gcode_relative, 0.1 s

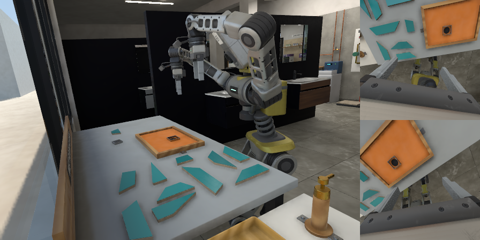R 380 -137 244, 0 0 -100, 0 -100 0, 110. L 309 148 331, 0 0 -100, 0 -100 0, 110. Base. Camera 452 1038 386, -5 -97 -25, -99 8 -8

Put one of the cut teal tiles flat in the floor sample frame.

M100 (base) 10.2 -0.1 -2.2
